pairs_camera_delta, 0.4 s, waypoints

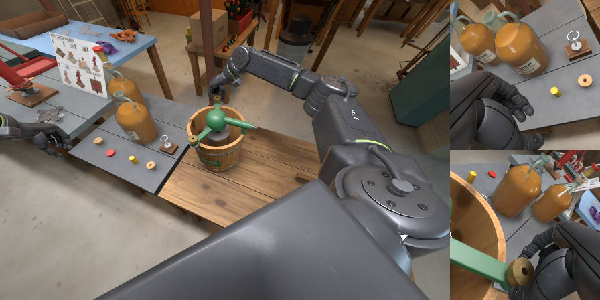R -34 -224 657, -2 55 83, -97 -21 11, 15, tips 9 20 105, 17 58 106, 5 37 58, -9 35 52, -18 34 47. L -491 0 454, 3 73 68, 1 68 -73, 23, tips 13 -21 105, 18 -56 106, 4 -57 106, -11 -57 103, -23 -59 92. Base. Camera 691, 0 -56 -83

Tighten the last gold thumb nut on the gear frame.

R: position x=+0 y=+0 z=+0 rotation rx=+0.0 ry=+0.0 rz=+0.1 grip=+4 thumb thumb_x=+6 thumb_y=-4 thumb_z=+0 index index_x=-5 index_y=+3 index_z=+0 middle middle_x=+0 middle_y=+0 middle_z=-1 ring ring_x=+0 ring_y=+0 ring_z=+0 little little_x=+0 little_y=+0 little_z=+0 | L: position x=+0 y=+0 z=+0 thumb thumb_x=+0 thumb_y=+0 thumb_z=+0 middle middle_x=-1 middle_y=+0 middle_z=+0 ring ring_x=+0 ring_y=-1 ring_z=+0 little little_x=+0 little_y=+0 little_z=+0 | base forward=+0 left=+0 turn_left=+0.0
